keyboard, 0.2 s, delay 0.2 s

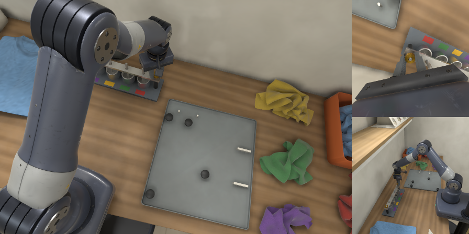R -3 701 463, 0 100 0, -92 0 -40, 26. Base. Camera 812, 10 92 38, 99 -11 0

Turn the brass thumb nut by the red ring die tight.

> e10 x9
